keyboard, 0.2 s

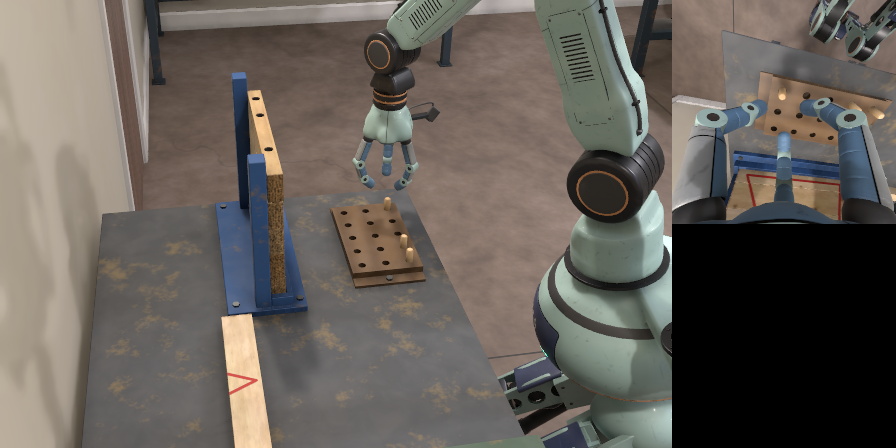R 101 785 1329, 0 100 -1, -12 -1 -99, 44, tips 0 -30 146, 25 15 147, -26 15 147. Base. Camera 876, 1 56 83, 100 -1 0

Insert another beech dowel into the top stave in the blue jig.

> d5 f18 w3 q2
